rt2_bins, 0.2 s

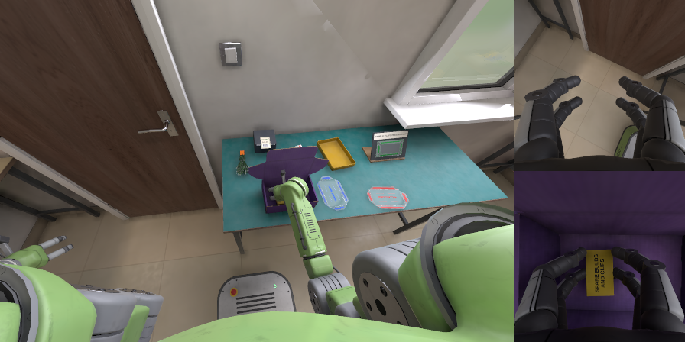R 496 -165 27, 44 2 -90, 3 -100 -1, 35, tips 18 -26 147, 18 25 146, -18 27 147, -18 -27 147. L 313 644 164, 52 24 -82, 43 -90 0, 55, tips 18 36 146, 18 -35 146, -18 -35 146, -18 35 146. Base. Camera 103 -7 810, 56 -7 -83, -12 -99 0

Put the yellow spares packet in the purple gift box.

0 128 128 128 128 128 128 158 128 121 128 128 134 128 128 134 130 128 122 130 128 128 128 128 128 128 143 128 128 128 128 128 128 128 128 128 128 128 128 128 128 128
